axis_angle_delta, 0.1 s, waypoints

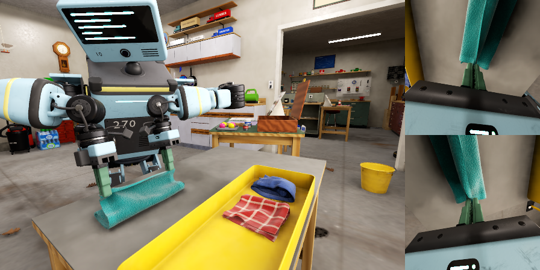R 520 -160 79, 19 9 -98, 90 39 21, 4. L 434 41 79, 21 9 -97, -90 -38 -23, 3. Base. Camera 1040 -160 302, -86 47 -18, 48 87 -2

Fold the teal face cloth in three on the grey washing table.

right position: -2.5 -1.5 -2.5; rotation: 0.40 -0.92 0.00 3.9; gripper: 1.4
left position: -2.7 -0.8 -2.5; rotation: 0.51 -0.86 0.01 3.6; gripper: 1.3
base: -0.1 0.0 0.0
